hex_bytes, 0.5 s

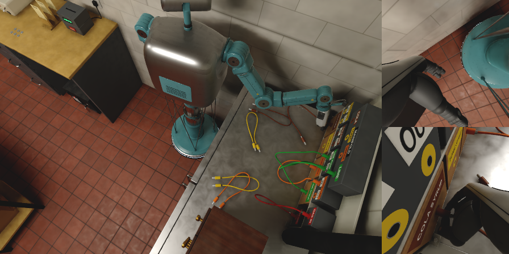R 699 1174 499, 69 72 7, -45 50 -74, 1, tips 15 37 105, 18 61 108, 7 45 63. L -225 1625 972, -27 66 -70, -12 -75 -65, 96, tips 15 12 123, 21 -106 124, 4 -106 125. Base. Camera 2282, -4 92 39, 100 5 0

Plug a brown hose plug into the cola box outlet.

7B18247177E87EF822EDC7DB73F8537E48CF85F8008008008008008008008008000008008008008008008008008008008017FB801
